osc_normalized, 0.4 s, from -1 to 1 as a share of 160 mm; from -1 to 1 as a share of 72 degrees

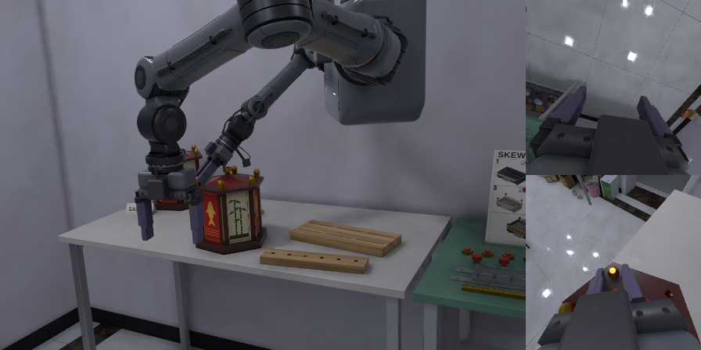R 453 -411 230, 66 23 -71, 32 -95 -1, 32. L 440 330 297, 0 0 -100, 94 -34 0, 94. Base. Camera 282 1315 628, -2 -97 -23, -100 3 -5

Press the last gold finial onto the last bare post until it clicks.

[-0.036, -0.281, 0.222, -0.011, 0.024, 0.045, 0.33, 0.000, 0.000, 0.000, 0.000, 0.000, 0.000, -1.00, 0.000, 0.000, 0.000]
